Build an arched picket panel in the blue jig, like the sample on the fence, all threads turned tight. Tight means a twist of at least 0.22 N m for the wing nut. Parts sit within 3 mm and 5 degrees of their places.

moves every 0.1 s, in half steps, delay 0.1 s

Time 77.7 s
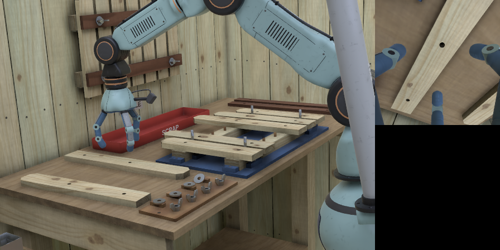C514 R445601612502600501445502416093t500446647i547527646m453527647e519507582

R496534496
R500516500
hold
hold
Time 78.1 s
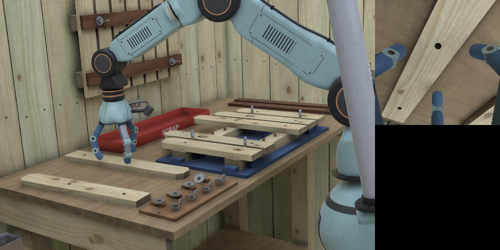C514 R445606611501600501446502416093t500446647i547527646m453527647e518508582

R500512500
R500526500
R500530500
R500526500t500504500i495497500m504498500
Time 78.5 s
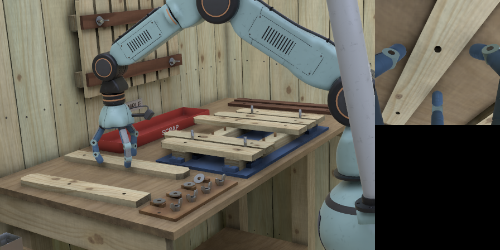C514 R445610611501600501445502416093t500446647i547527646m453527647e517510582

R500514500
Rt500504500m504498500
Rt500505500i496498500m504498500
Rt500502500i497498500
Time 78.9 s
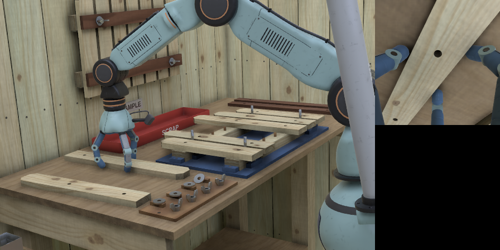C514 R445612611501600501445502416083t500451647i542525646m457525647e516511582

Rt500507499i491494499m509495499
Rt500503500i497498500m503498500
Rt500507499i492495499m508495499
Rt500512498i488492498m511492498
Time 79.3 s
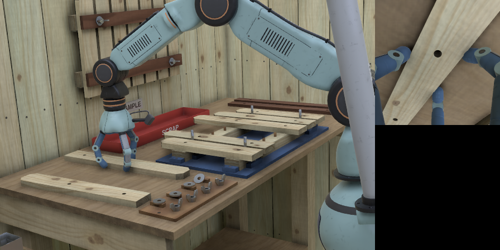C514 R445612611501600501445502416074t500453647i538523646m462523646e516511582

Rt500514498i486490497m513491497
Rt500518497i487489497m513489497
R500498500t500520496i490488497m510489497
R500494500t500518497i493488497m507489497
